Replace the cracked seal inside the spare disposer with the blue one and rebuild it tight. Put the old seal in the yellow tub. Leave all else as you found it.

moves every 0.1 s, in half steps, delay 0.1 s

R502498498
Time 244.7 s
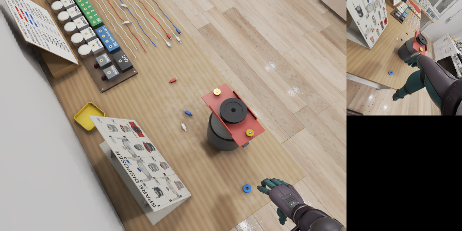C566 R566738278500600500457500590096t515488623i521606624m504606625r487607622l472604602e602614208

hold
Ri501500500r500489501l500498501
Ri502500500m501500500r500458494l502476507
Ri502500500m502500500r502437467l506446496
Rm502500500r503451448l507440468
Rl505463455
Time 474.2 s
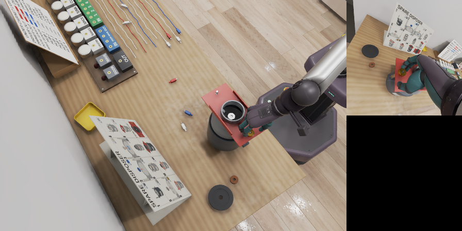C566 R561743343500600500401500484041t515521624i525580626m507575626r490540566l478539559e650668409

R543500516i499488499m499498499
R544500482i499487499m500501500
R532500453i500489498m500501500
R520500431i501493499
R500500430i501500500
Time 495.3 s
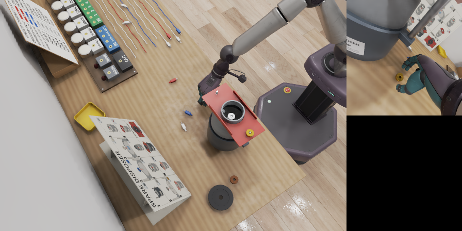C566 R529794401501600500427501431052t514513625i524580625m507581625r490540566l478539559e612687446

R500530500t500505500i500495500m500495500
R500528500t500505500i500495500m500495500
R502518500t500505500i500495500m500495500
Rt500505500i500495500m500495500
Rt500505500i500495500m500495500
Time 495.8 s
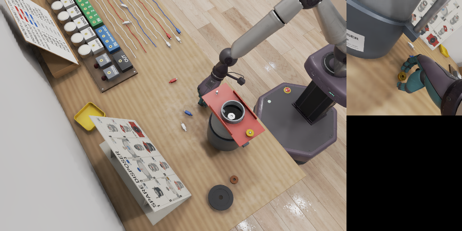C566 R528799401501600500427501431036t515520625i524572625m507572625r490540566l478539559e609690447

Rt500506500i500495500m500495500
Rt500506500i500495500m500495500
Rt500506499i500495500m500495500
Rt500503500i500494500m500495500
Rt500504499i500498499m500498499
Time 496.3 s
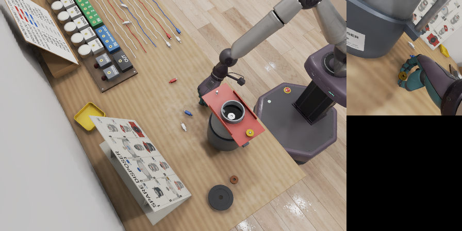C566 R528799401501600500427501431022t515527625i524565626m507565626r490540566l478539559e609690447

Rt501511497i499496498m499496498r500500498l501500499
Rt502519495i499494498m499494497r500500497l501500497
Rt502519494i499492498m499492497r500500497
Ri499490497r500500497l501500497
Rt501517495m500491497r500500497
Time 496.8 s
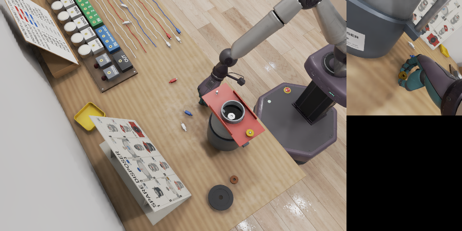C566 R528799401501600500427501431019t516530624i524565626m506564625r490540563l479539557e609690447

Rt500511497i498492498m500493498r500500497l500500498
R500488500r500500497l500500498
R500478500l500500498
R502458500t500513496m500494497r500501497l500501498
R502442500500498500500
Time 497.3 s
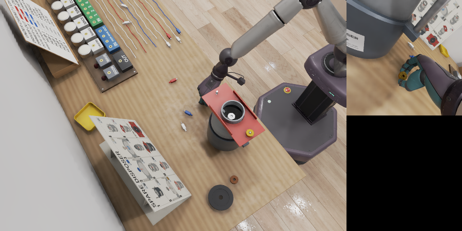C566 R528798401501600500427501431020t515529625i524564626m506564626r490540559l479539554e609690447

R502418498500496500500
R502398498500494500500r500501499l500501499
R502378496500492500500
R504366496500490500500
R505360494500488500500t501513497r499501499l500501499
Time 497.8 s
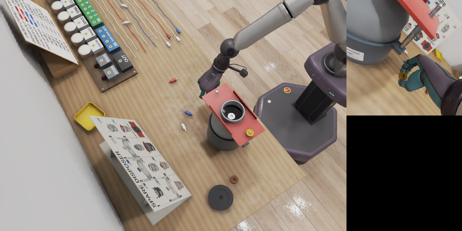C566 R528781401500600500429500429020t515529624i524564626m506564625r490542557l478541552e617683444

R505360494500488500500
R503360492500488500500
R503360490500488500500
R505368486500488500500
R506378478500490500500
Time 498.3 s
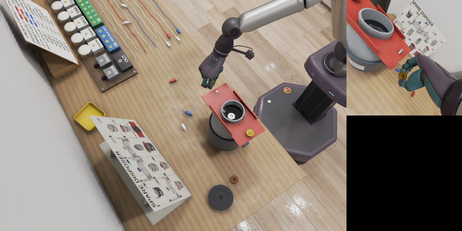C566 R528753399500600500436500424020t515529625i524564626m506564625r490542556l478542551e626676442

R509394461500490500500
R513410445500492500500
R514428435500494498500
R514446435500496498500
R511472447498496500500
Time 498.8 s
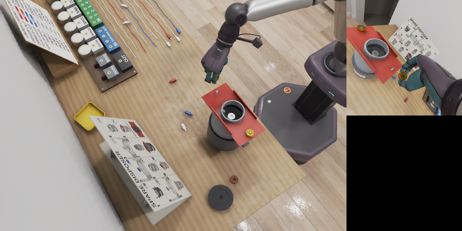C566 R530732391500600500441500419020t515529625i524564626m506564625r490542556l478542551e629674438

R509498461
R506516478
R505522488
hold
R502508500
